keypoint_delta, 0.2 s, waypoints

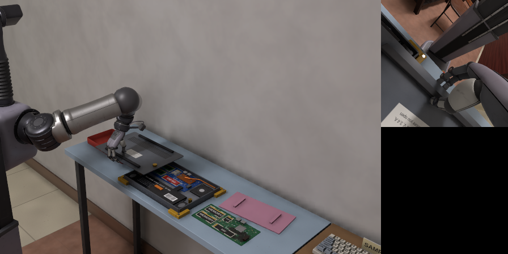R -262 931 1674, 17 97 16, -71 23 -67, 22, tips 12 21 105, 22 55 105, 4 56 105, -8 32 49. Base. Camera 991, 1 43 90, 100 -3 0

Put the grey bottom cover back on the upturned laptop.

R537499451489503493510497511t505537483i496481493m500483492r500500500 B500501500
